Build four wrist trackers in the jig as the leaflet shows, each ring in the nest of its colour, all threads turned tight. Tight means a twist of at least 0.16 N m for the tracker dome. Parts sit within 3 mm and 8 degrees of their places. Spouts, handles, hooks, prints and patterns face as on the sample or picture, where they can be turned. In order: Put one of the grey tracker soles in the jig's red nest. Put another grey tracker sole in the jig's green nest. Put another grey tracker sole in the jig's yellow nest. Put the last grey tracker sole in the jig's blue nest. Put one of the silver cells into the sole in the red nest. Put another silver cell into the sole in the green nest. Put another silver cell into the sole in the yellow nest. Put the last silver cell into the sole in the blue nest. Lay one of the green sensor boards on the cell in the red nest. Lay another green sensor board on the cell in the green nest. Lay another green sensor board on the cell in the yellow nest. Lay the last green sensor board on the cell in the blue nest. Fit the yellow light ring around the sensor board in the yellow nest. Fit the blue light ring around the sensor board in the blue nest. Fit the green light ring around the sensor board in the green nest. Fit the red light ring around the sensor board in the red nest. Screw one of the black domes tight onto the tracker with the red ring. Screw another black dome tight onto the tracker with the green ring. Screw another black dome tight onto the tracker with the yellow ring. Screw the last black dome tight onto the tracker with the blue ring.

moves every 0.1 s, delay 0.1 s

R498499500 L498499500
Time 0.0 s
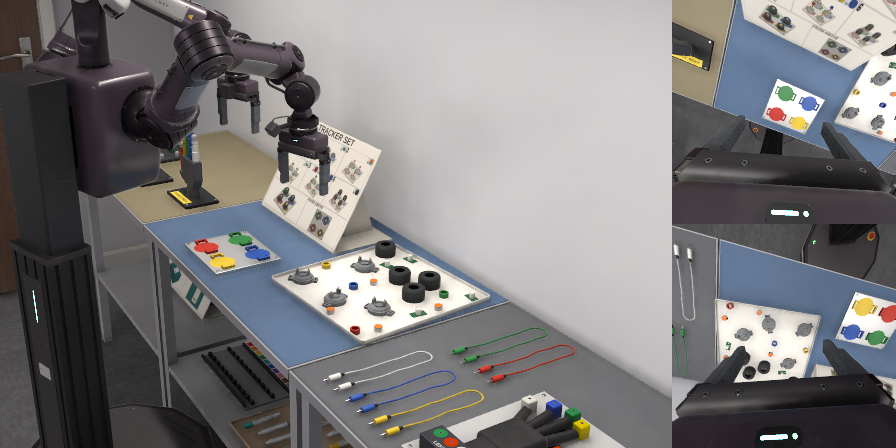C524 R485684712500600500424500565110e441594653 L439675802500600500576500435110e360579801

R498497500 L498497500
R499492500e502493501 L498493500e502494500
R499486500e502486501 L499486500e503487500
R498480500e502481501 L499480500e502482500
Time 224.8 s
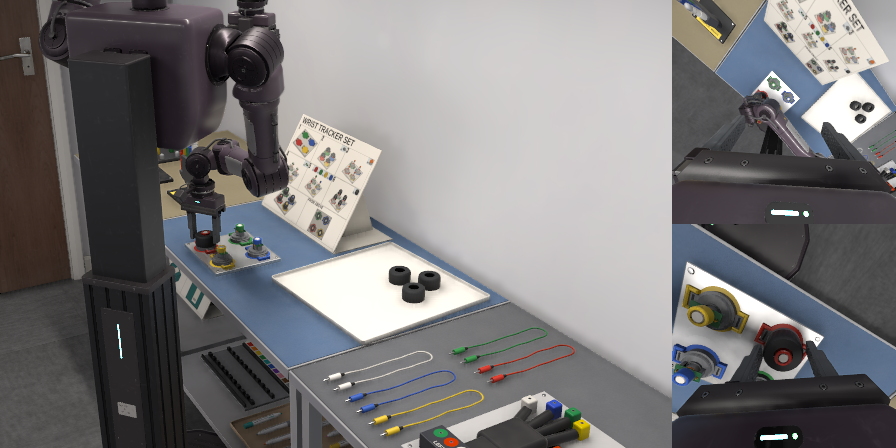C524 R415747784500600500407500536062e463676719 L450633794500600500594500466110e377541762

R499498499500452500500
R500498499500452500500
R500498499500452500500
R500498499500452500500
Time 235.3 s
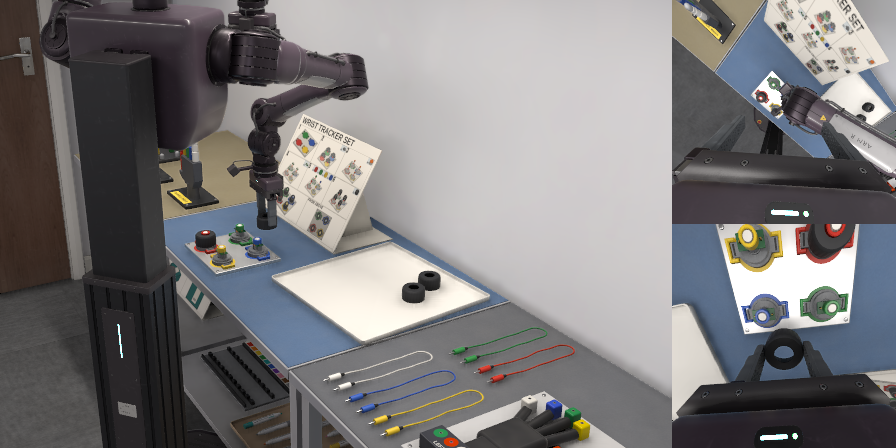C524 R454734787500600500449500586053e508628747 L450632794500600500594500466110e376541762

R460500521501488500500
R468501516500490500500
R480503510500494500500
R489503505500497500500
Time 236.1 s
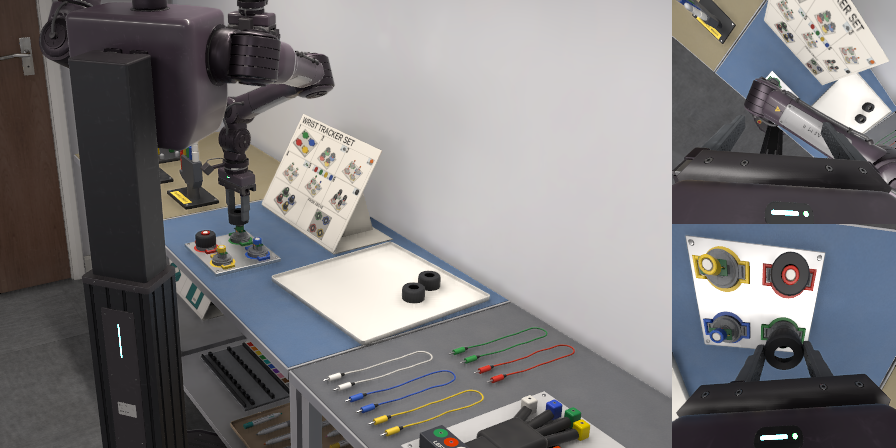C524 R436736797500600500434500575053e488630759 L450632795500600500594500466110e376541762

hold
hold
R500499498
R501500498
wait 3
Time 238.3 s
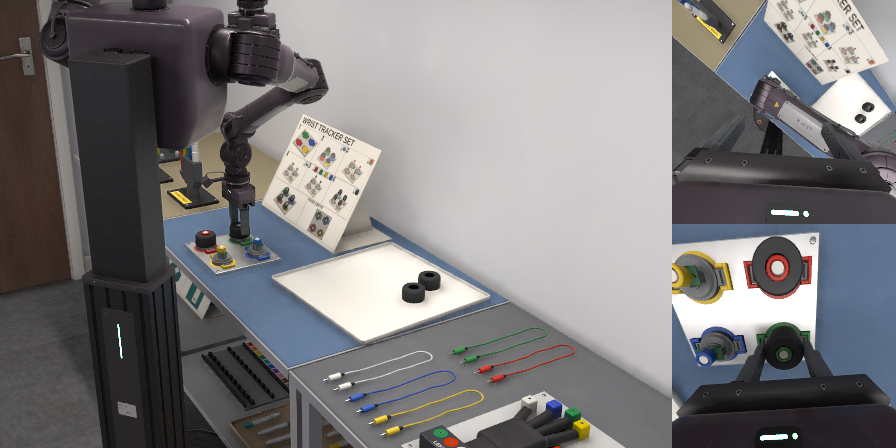C524 R437746797500600500453500589053e484633759 L450632794500600500594500466110e376541762

R499501499501553500500
R499501499500554500500
R499501499500554501500
R499501499501554500500
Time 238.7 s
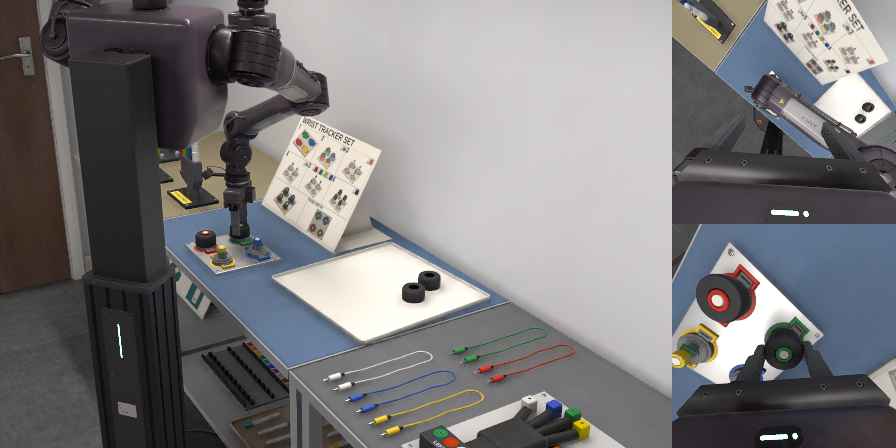C524 R437746797500600500530500596053e485640755 L450633794500600500594500466110e377541762

R499501499500554500500
R499501499500554500500
R499501499500553500500
R499501499500553500500
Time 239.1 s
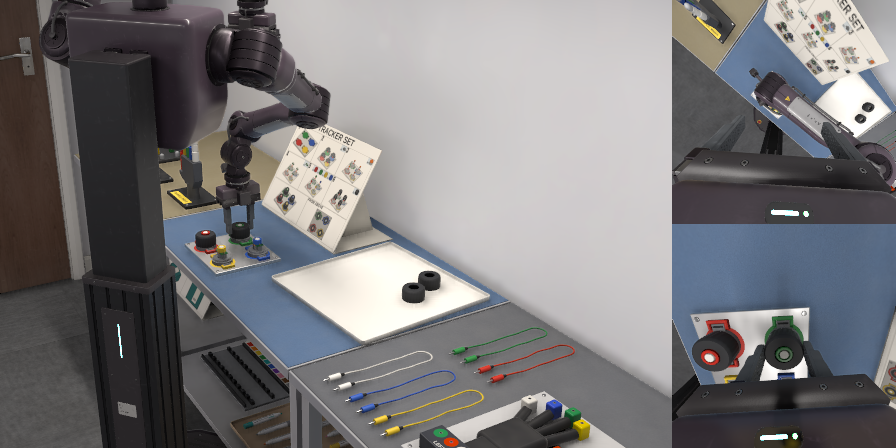C524 R437746797500600500593500536053e486648750 L450632794500600500594500466110e376541762

R499501499500554500500
R499501499500554500500
R499501499500554500500
R499501499500554500500
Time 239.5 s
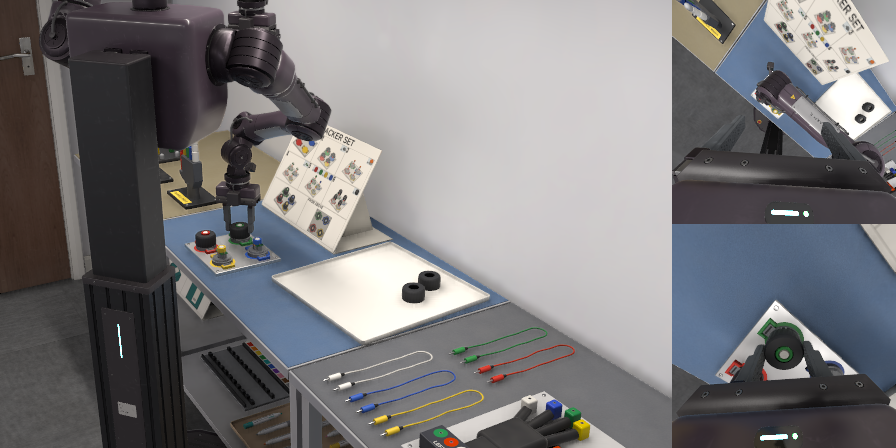C524 R437746797500600500594500467053e486652746 L450632794500600500594500466110e376541762

R499500499500553500500
R499500499500553500500
R499500499500554500500
R499500499500554500500
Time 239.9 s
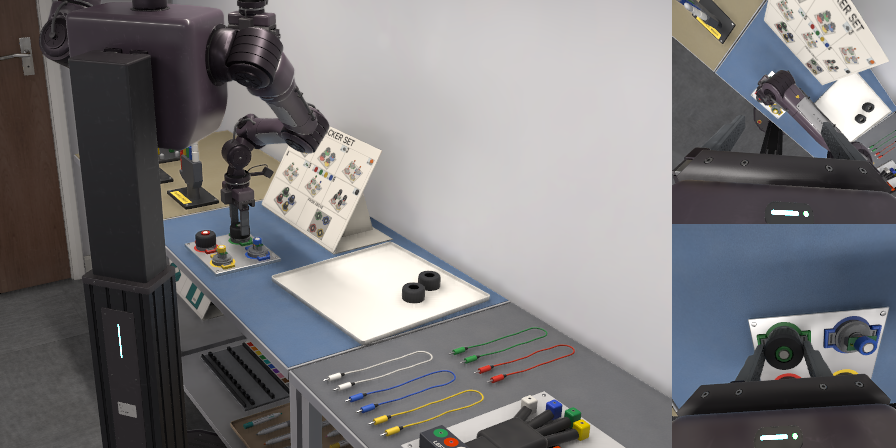C524 R437746797500600500542500409053e484658742 L450633795500600500594500466110e376541762

R499500500500553501500
R499500500500553501500
R499500500500553500500e487514487
R499500500500553500500
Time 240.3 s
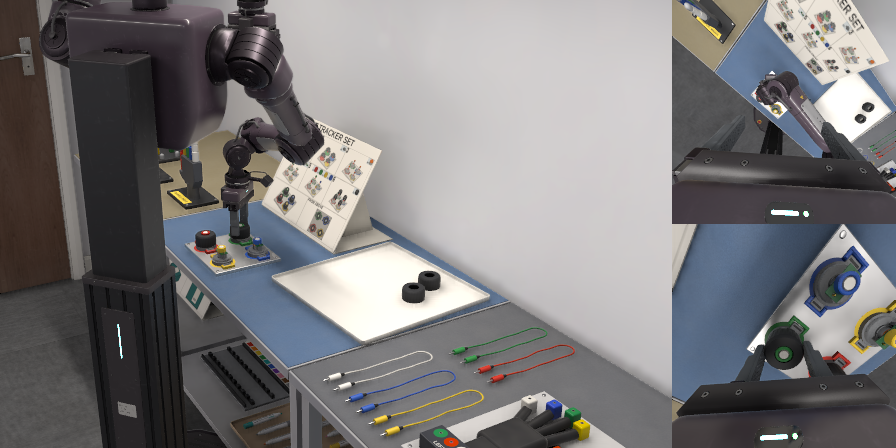C524 R437746797500600500464500407053e481663737 L450632794500600500594500466110e376541762

R499500499500553500500
R499500500500553500500
R499500500500553501500
R499500500501553501500
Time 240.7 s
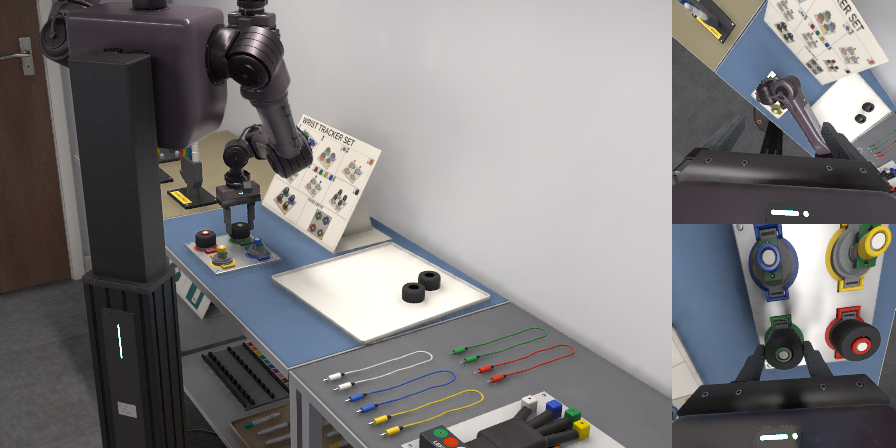C524 R437746797500600500408500461053e475669730 L450632794500600500594500466110e377541762

R499500500501553500500
R499500500500553500500
R499500500500553501500
R499500500500551501500
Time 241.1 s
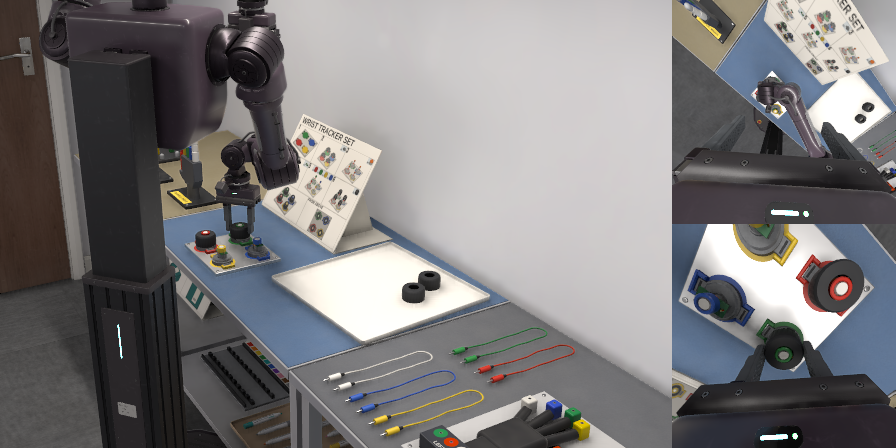C524 R437746797500600500408500540053e468674722 L450632794500600500594500466110e377541762

R499500500500542500500
R499500500501530500510
R499500499501516500509
hold
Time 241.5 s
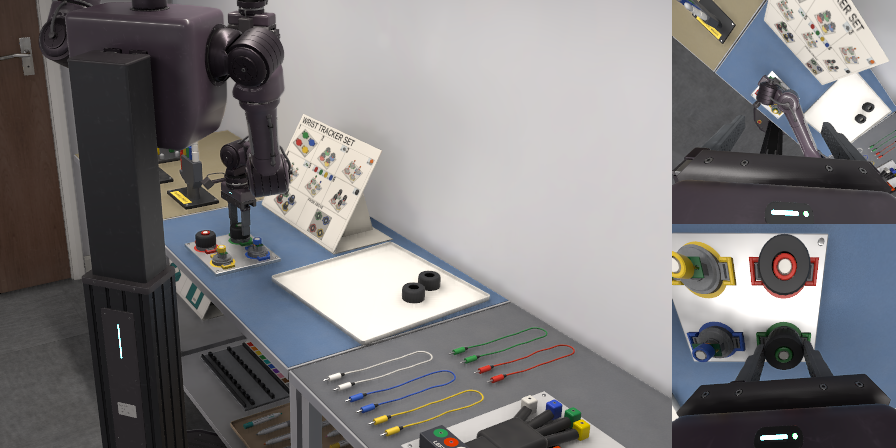C524 R437746796501600500445500583053e463677716 L450632794500600500594500466110e377541762

R499500500
hold
hold
hold
hold
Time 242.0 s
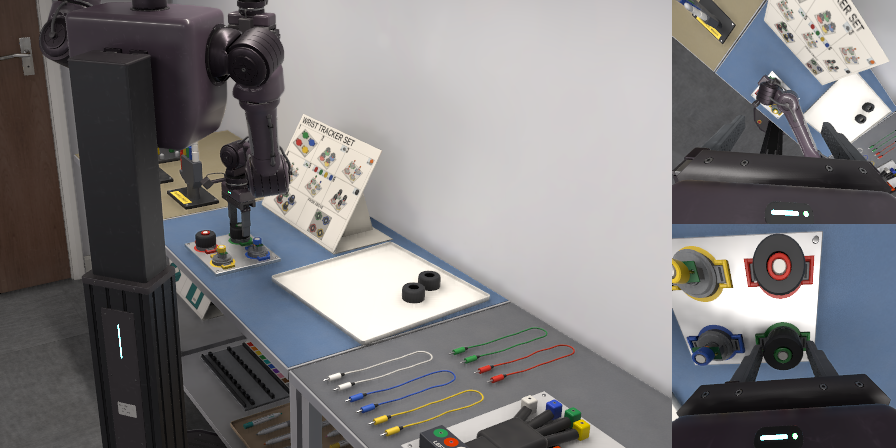C524 R437746797500600500445500583062e464677716 L450633795500600500594500466110e377541762

R499499499500489500500
R499499499500476500500e506496512
R500499499500463500500
R500499500500453500500
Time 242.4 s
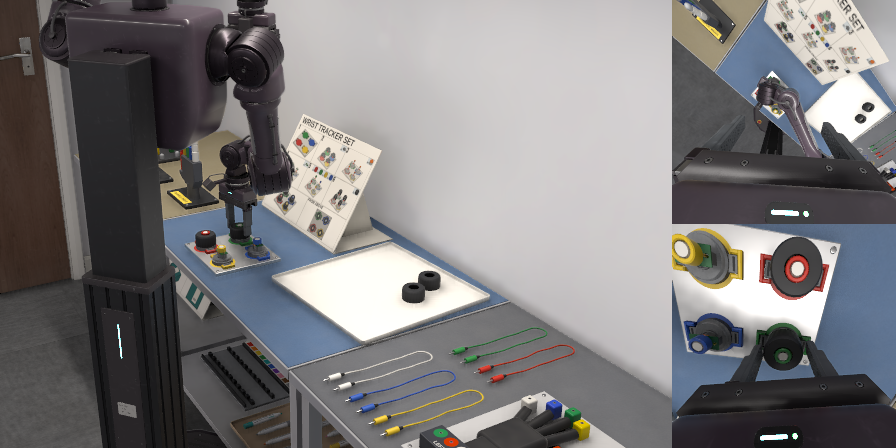C524 R437746797500600500426500567062e465677717 L450632794500600500594500466110e377541762

R500500499500448500500
R500499499500448500500
R500499499500448500500
R499499499500448500500
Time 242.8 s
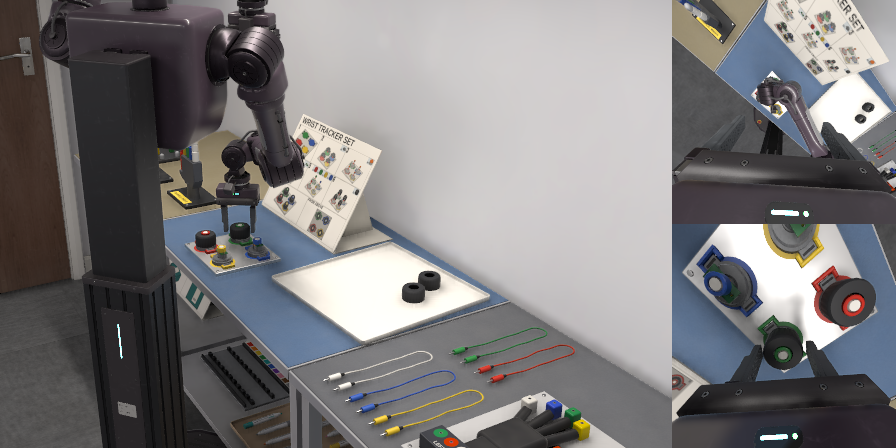C524 R437746797500600501400500496062e471673724 L450633795500600500594500466110e377541762

R499499499499448500500
R500499499500448500500
R500499499500448500500
R500499499500448500500
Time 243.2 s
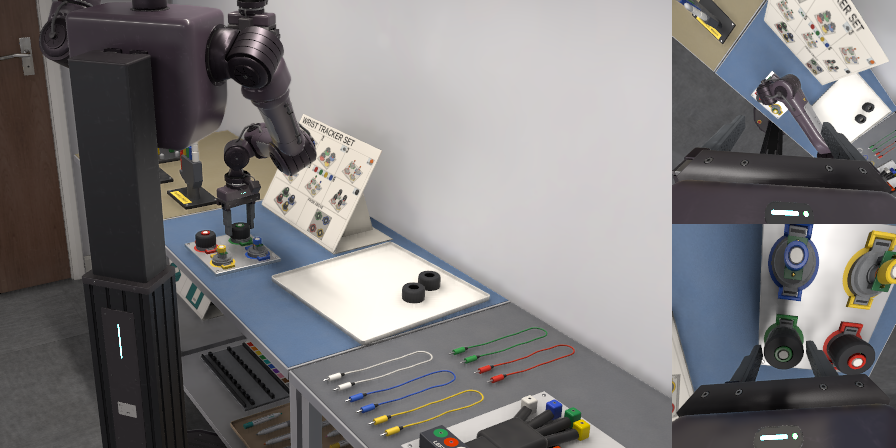C524 R437746797500600500441500419062e478667733 L450633795500600500594500466110e376541762

R499499499500448500500
R499500499500448500500
R499499499500448500500
R500499499500448500500
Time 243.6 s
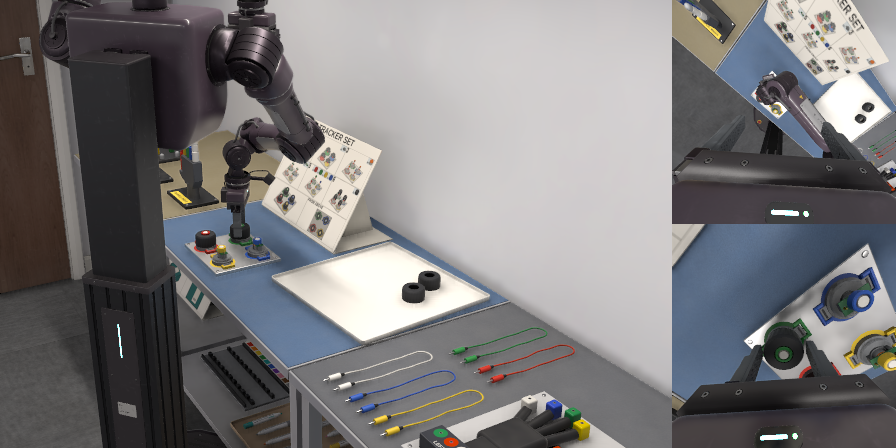C524 R437746797500600500507500400062e481663738 L450632794500600500594500466110e376541762

R499499499500447500500
R499499500501447500500
R499499499500448500500
R500499499500448500500
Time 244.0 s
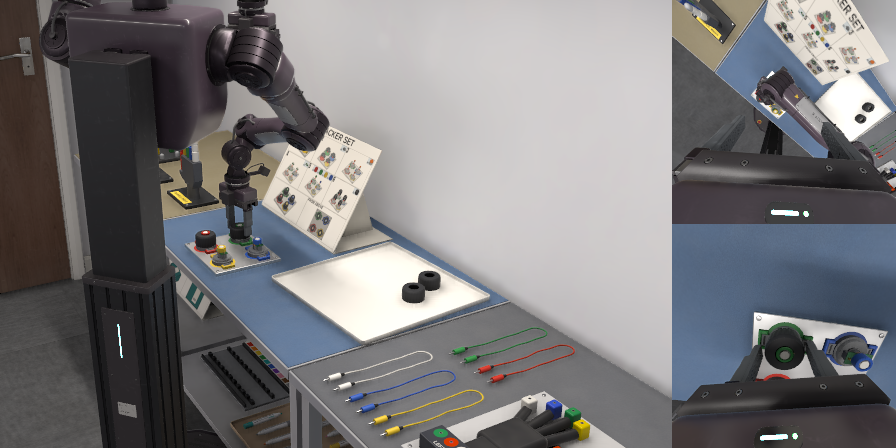C524 R437746797500600500576500435062e484657743 L450632795500600500594500466110e376541762

R499499499500447500500
R499499499500447500500
R499499499500448500500
R500499500500448500500
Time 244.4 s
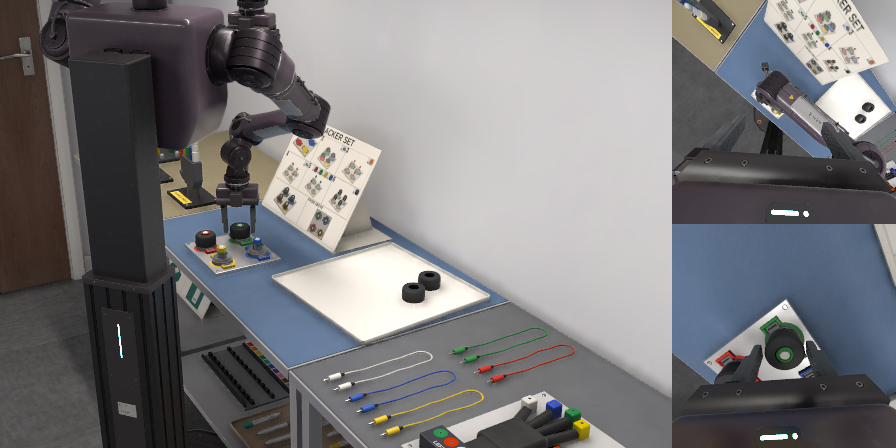C524 R437746797500600500600500509062e485651747 L450632795500600500594500466110e376541762

R500499499500447500500
R499499499500447501500
R499499499500448500500
R499499499500448500500
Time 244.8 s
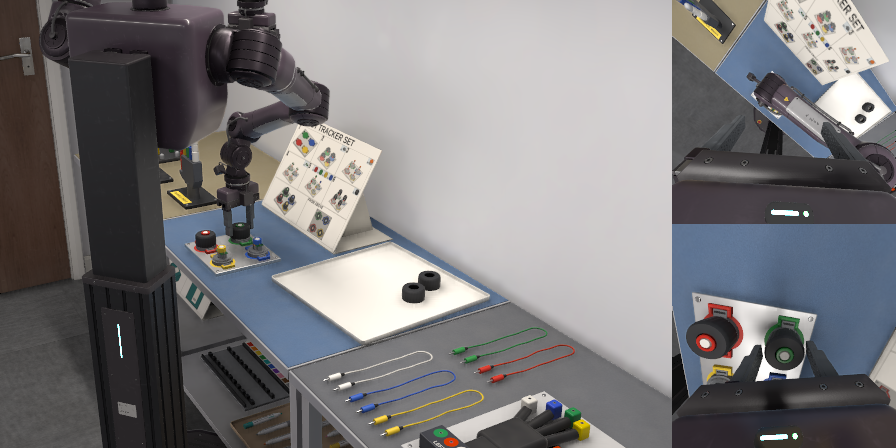C524 R437746797500600500563500578062e486645752 L450633795500600500594500466110e376541762

R500499499500447500500
R500499499500448500500
R499499499500448500500
R499499499500449500500
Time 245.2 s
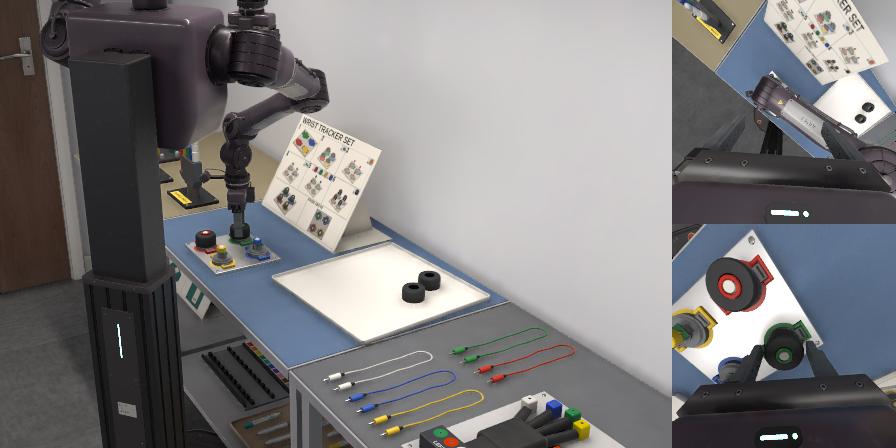C524 R437746797500600500478500598062e485637757 L450633795500600500594500466110e376541762

R500499499500458500500
R500499499500471500500
R500499500500485500500
R500500499500495500500
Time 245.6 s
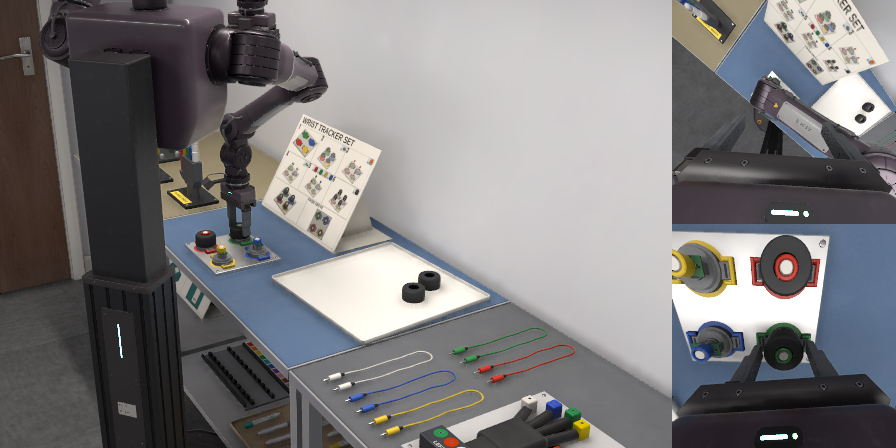C524 R437746797500600500438500578062e483633759 L450632795500600500594500466110e376541762

hold
R500499499500500500460
R500499499500500500460
R499499499500501500460
R499499499
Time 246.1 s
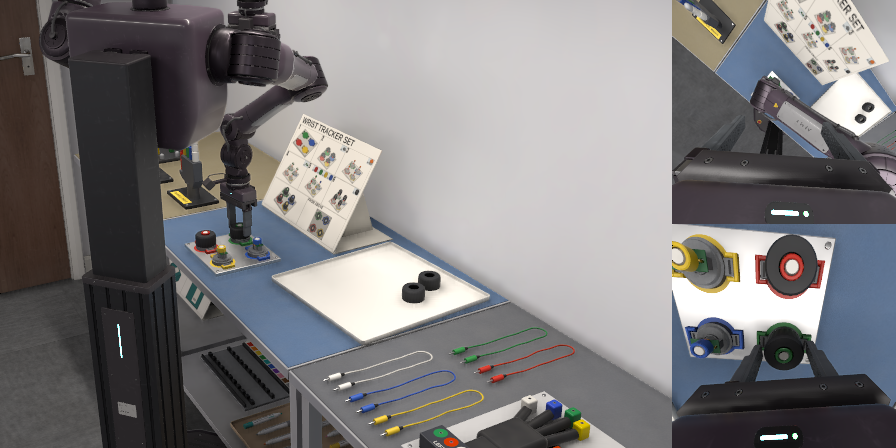C524 R437746797500600500436500577062e483632759 L450632795500600500594500466110e376541762

R500499499500500500460
R500499500500500500490
R500499500500500500490
R500499499500500500490
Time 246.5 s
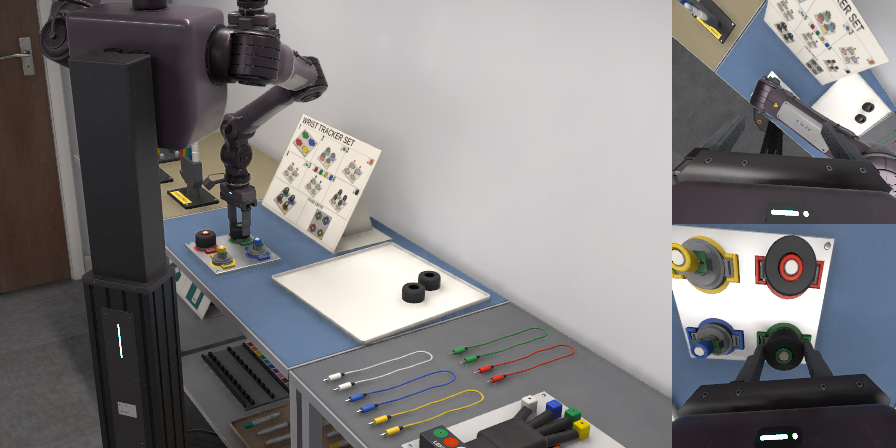C524 R437746797500600500436500577053e483632759 L450632795500600500594500466110e376541762

hold
hold
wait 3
R499499499500511500500
R499499499500523500500
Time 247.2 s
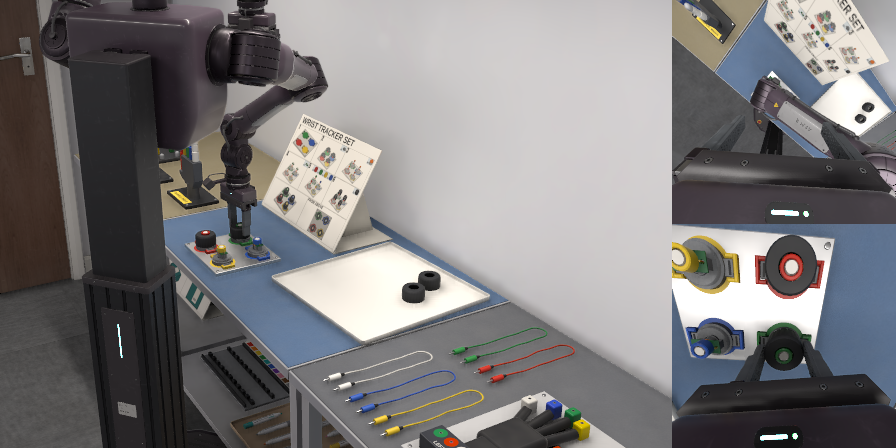C524 R437746797500600500438500578053e483632759 L450632795500600500594500466110e376541762

R500500500500536499500
R500500499500546500500
R500500499501550500500
R500500499501551500500
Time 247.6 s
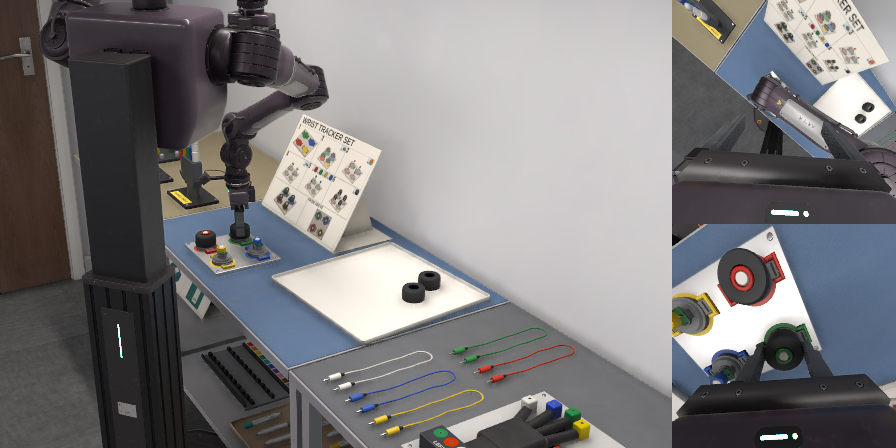C524 R437746797500600500501500600053e485638756 L450632795500600500594500466110e376541762

R500500499500552500500
R500500499500552500500
R499500499500551500500
R499500499500551500500
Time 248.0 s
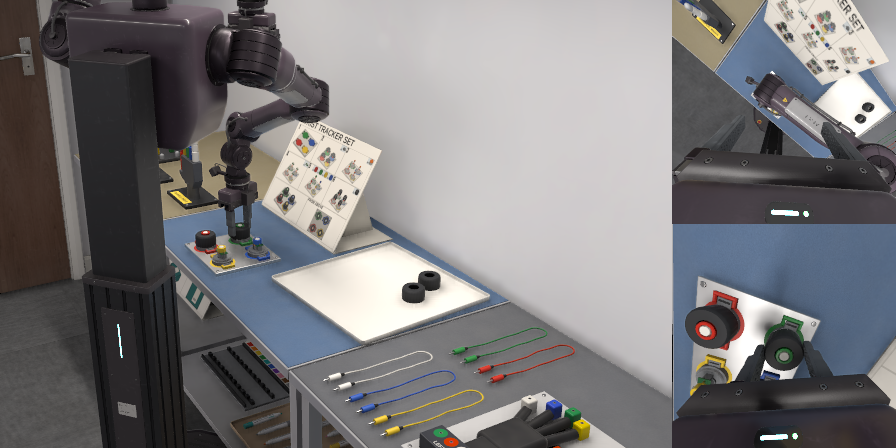C524 R437746797500600500564500576053e486643753 L450632795500600500594500466110e376541762

R499500499500551500500
R499500499500551500500
R499500499500551500500
R499500499500552500500
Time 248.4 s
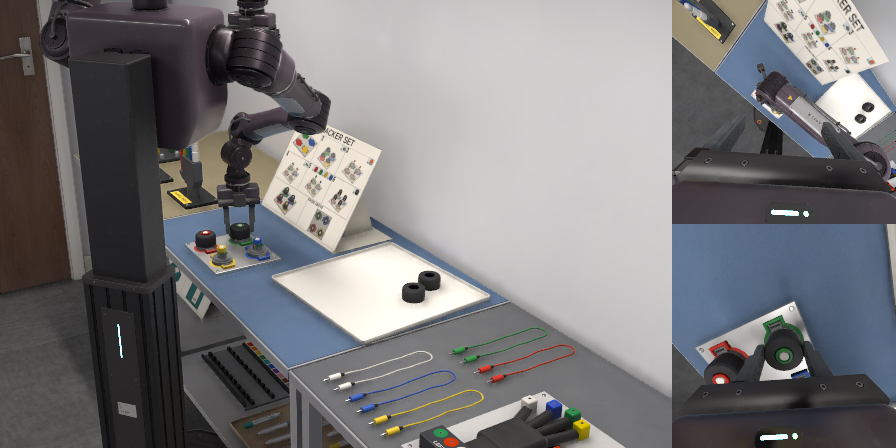C524 R437746797500600500600500500053e486651748 L450633795500600500594500466110e376541762

R499500499500551500500
R499500499500551500500
R498500499500552500500
R498500499500551500500
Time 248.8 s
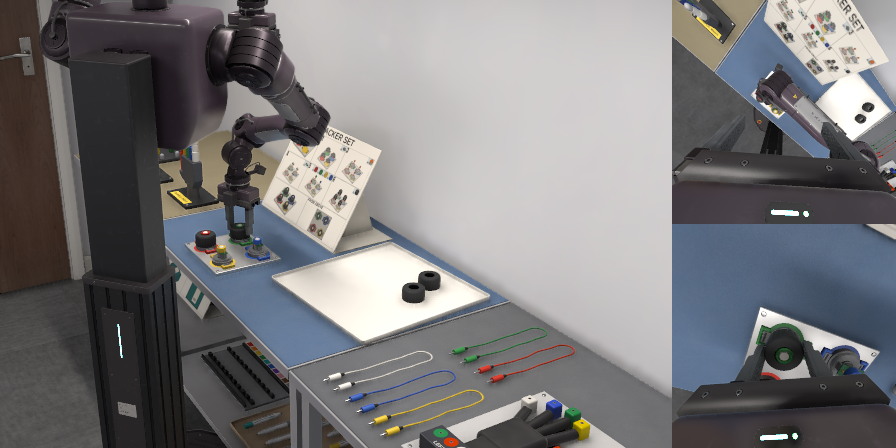C524 R437747797500600500577500436053e485655744 L450632794500600500594500466110e376541762

R498500499500551501500
R498500499500551501500
R498500499500551500500
R498500499500551500500
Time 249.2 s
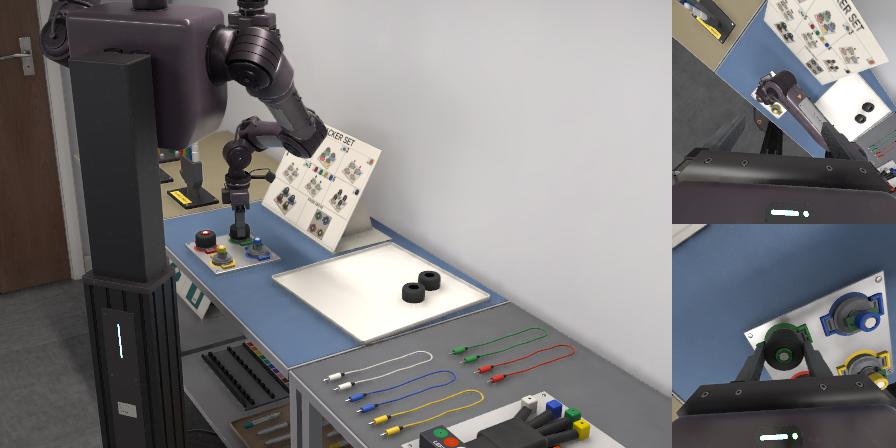C524 R437747797500600500511500401053e483660740 L450632794500600500594500466110e376541762

R498500500500551500500
R498500500500551501500
R498500500501552501500e488513486
R498500500500552500500
